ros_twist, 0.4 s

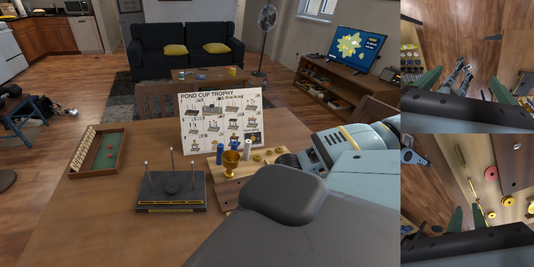R 166 -488 842, -12 -14 -98, 73 -68 0, 23. L 298 261 1200, 0 1 -100, 64 -77 -1, 110. Base. Head -46 37. Camera 123 -63 1414, 56 -57 -60, -72 -70 0

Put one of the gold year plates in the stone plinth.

right_twist: {linear: {x: -0.073, y: -0.052, z: -0.014}, angular: {x: -0.02, y: 0.03, z: 0.35}}
right_gripper: {position: 0.023}
left_twist: {linear: {x: 0.000, y: 0.000, z: 0.000}, angular: {x: 0.00, y: 0.00, z: 0.00}}
left_gripper: {position: 0.110}
cmd_vel: {linear: {x: 0.000, y: 0.000}, angular: {z: 0.000}}
head: {pan: 0.00, tilt: 0.00}
